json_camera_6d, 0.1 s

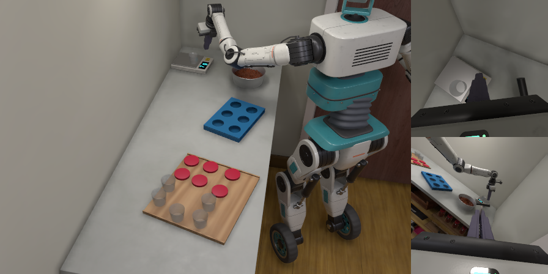R 571 -497 1997, -97 19 13, -11 -88 46, 3. L 4 -467 2150, -16 45 88, 94 -21 28, 0. Base. Camera 1091, 1 -78 -63
{"right": {"position": [0.571, -0.497, 1.997], "rotation": [-0.200, -0.431, -0.880, -0.109, -0.883, 0.457], "gripper": 0.003}, "left": {"position": [0.004, -0.467, 2.150], "rotation": [-0.312, -0.869, 0.385, 0.936, -0.211, 0.283], "gripper": 0.000}, "base": [0.000, 0.000, 0.000]}

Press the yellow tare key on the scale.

{"right": {"position": [0.570, -0.497, 1.996], "rotation": [-0.200, -0.430, -0.880, -0.110, -0.883, 0.457], "gripper": 0.000}, "left": {"position": [0.009, -0.445, 2.171], "rotation": [-0.302, -0.867, 0.396, 0.941, -0.205, 0.268], "gripper": 0.000}, "base": [0.000, 0.000, 0.000]}
